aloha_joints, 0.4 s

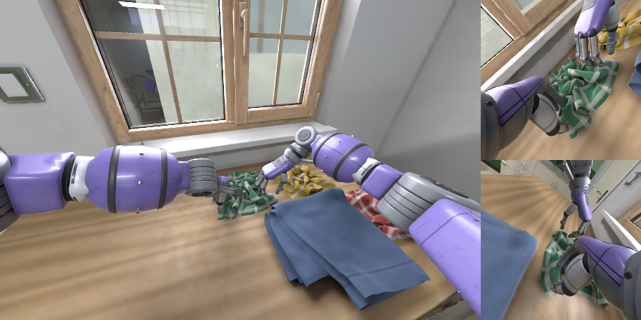R joints 102 39 -63 57 107 -83 -77, 603 -213 844, 0 4 -100, 2 100 4, 32, tips 15 23 124, 21 70 126, 4 70 125, -13 71 121. L joints 127 19 -110 95 53 -55 76, 584 -37 844, 4 -1 -100, -95 32 -4, 30, tips 15 -24 124, 21 -69 125, 4 -69 125, -13 -70 121. Torso joints 345. Base. Head -11 32. Camera 198 -18 1247, 84 -17 -52, -20 -98 0
[2.221, 0.332, -1.920, 1.666, 0.922, -0.957, 1.319, 0.31, 0.015, -0.024, 0.124, 0.021, -0.069, 0.125, 0.004, -0.069, 0.125, -0.013, -0.070, 0.121, 1.779, 0.678, -1.098, 0.992, 1.875, -1.441, -1.337, 0.34, 0.015, 0.023, 0.124, 0.021, 0.070, 0.126, 0.004, 0.070, 0.125, -0.013, 0.071, 0.121, 0.345, 0.000, 0.000, 0.000, -0.199, 0.550]

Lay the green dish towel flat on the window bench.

[2.186, 0.327, -1.927, 1.653, 0.882, -0.946, 1.335, 0.32, 0.015, -0.024, 0.124, 0.021, -0.069, 0.125, 0.004, -0.070, 0.125, -0.013, -0.071, 0.121, 1.752, 0.669, -1.095, 0.977, 1.866, -1.422, -1.360, 0.34, 0.015, 0.023, 0.124, 0.021, 0.070, 0.125, 0.004, 0.070, 0.125, -0.013, 0.071, 0.121, 0.345, 0.000, 0.000, 0.000, -0.200, 0.550]
